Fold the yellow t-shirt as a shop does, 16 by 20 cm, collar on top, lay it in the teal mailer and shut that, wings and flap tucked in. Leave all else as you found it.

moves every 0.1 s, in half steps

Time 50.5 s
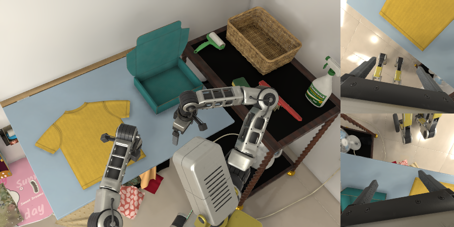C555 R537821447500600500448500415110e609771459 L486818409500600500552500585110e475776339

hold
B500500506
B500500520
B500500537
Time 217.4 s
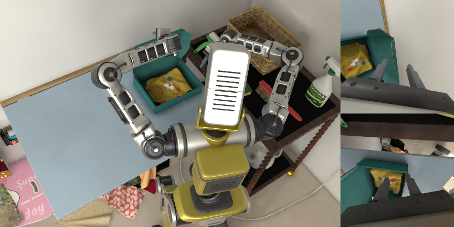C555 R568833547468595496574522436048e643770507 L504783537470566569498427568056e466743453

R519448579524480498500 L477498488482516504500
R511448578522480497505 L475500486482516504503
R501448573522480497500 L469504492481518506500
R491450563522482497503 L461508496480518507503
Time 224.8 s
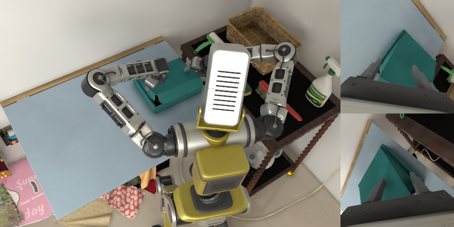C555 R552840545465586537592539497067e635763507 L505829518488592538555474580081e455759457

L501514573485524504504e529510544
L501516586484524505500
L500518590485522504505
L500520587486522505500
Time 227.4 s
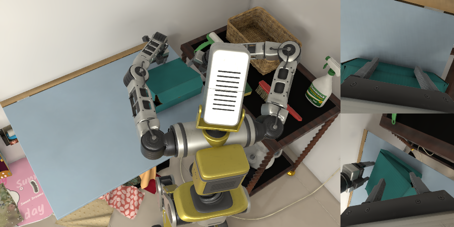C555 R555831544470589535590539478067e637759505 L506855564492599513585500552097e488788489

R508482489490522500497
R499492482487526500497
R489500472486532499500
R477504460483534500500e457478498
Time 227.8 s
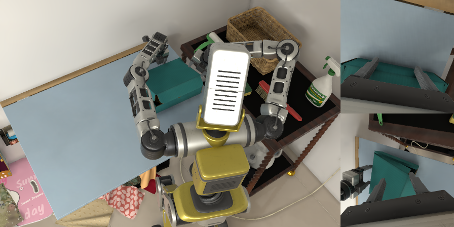C555 R554829538478592532582535455064e634756504 L506855564492599513585500552097e488788489

R464504451483534500500e447478498
R458506446484534501500
R455506447484534501497
R461506456483534500500
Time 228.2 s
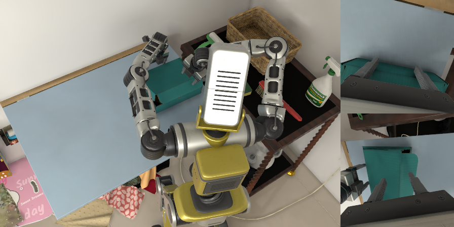C555 R545830527485596525567528431061e621752504 L506855564492599513585500552097e488788489

R466508465483532500500
R474514475487524500500
R481516486493516500500
R486520492494512501500
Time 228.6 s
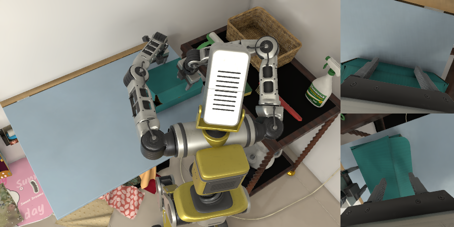C555 R540833522489598519554522419061e613753504 L506855564492599513585500552097e488788489

R490524497496510502500
R494518498
hold
R500500500500500500500
hold
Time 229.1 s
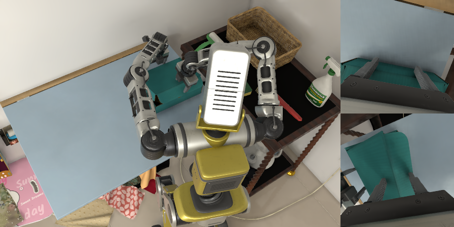C555 R538836522489598518551521417061e610754505 L506855564492599513585500552097e488788489

hold
R498504503
R495510506502500501500
R495510506503500502500
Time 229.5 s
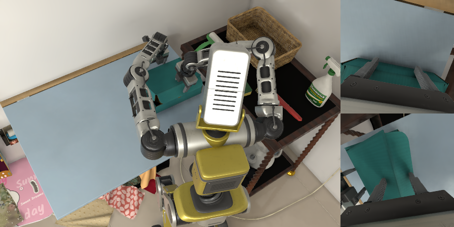C555 R538838523489598519551522417061e610755505 L506855564492599513585500552097e488788489

R495508506505500504500
R496506509505500504500
R496506509508500503500
R494506511508500503500
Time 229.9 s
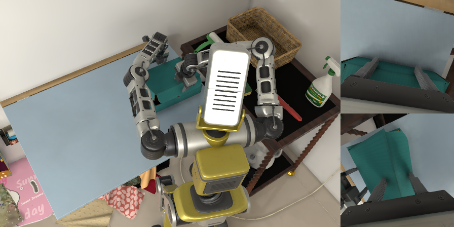C555 R537839524486597522550526418061e609755505 L506855564492599513585500552097e488788489

R494506508505500504500
R493506510505500504500
R494504511505500504500
R493504512505500504500
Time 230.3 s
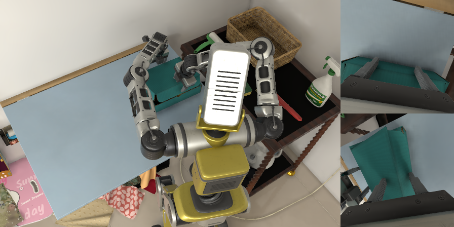C555 R536840526484595526550530419061e609755505 L505855564492599514585500553097e488788489

R493502512
R494502511503500502500
R494500511
R496500509
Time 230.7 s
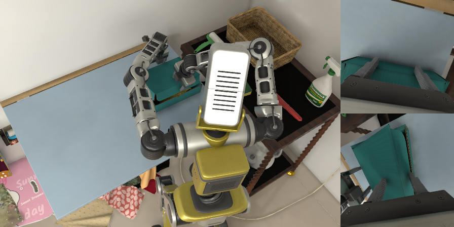C555 R535840528483595527550532419061e608756505 L505855564491599514585500553097e488788489

R495500506
hold
hold
R495498506
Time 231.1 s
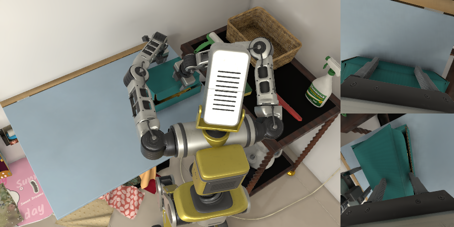C555 R535840528483595527550532419061e608756506 L505855564491599514585500553097e488788489

R494500511
R494500511
R496502509
R495506506
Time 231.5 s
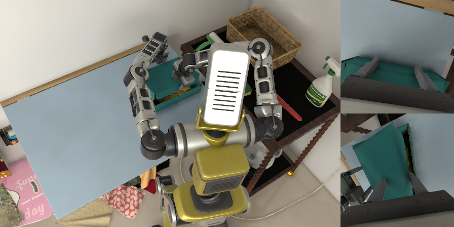C555 R534840529483595527550532419061e607757506 L505855564491599514585500553097e488788489

R496512505
R498516503505500504500
R499518502506500505500
R500518500508500503500
